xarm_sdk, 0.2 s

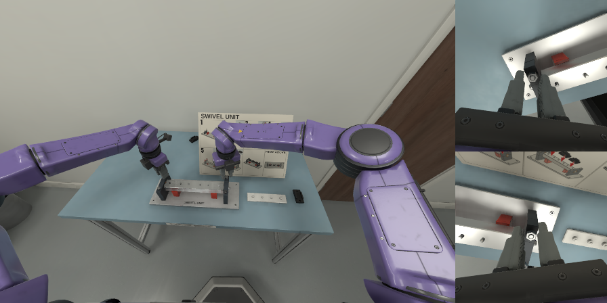R 511 11 966, 0 0 -100, 34 -94 0, 23. L 513 280 965, 0 0 -100, -57 -82 0, 23. Base. Camera 131 1 1482, 71 1 -71, 1 -100 0
right.set_servo_cartesian([511.3, 10.5, 965.6, 179.9, 0.3, 20.0])
right.set_gripper_position(208)
left.set_servo_cartesian([513.0, 279.5, 965.0, -179.9, 0.2, -34.6])
left.set_gripper_position(208)
base.move(0.0, 0.0, 0.0)

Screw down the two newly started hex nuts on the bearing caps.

right.set_servo_cartesian([508.9, 12.1, 965.4, 180.3, 0.0, 57.7])
left.set_servo_cartesian([512.7, 276.1, 965.3, -179.9, 0.0, 3.2])
